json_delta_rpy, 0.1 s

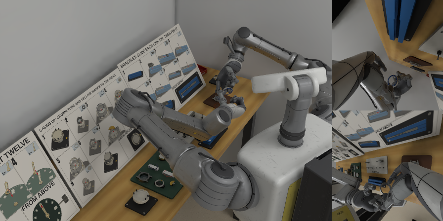R 558 -263 110, -81 56 -17, 44 39 -81, 19, tips 16 25 122, 17 74 124, 7 48 73, -11 45 64. L 532 -248 105, 81 -56 17, 38 73 56, 30, tips 14 -18 122, 16 -83 123, 7 -47 80, -11 -43 71. Base. Camera -513 848 1120, 65 -49 -59, -60 -80 0

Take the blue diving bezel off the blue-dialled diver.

{"right": {"grip": 0.04}, "left": {"position": {"x": 4.3, "y": -2.8, "z": 1.0}, "rotation": {"roll": -0.5, "pitch": -0.4, "yaw": 1.5}, "grip": 0.30, "thumb": {"thumb_x": -0.3, "thumb_y": 0.9, "thumb_z": 1.0}, "index": {"index_x": 0.1, "index_y": -0.9, "index_z": 1.0}}}
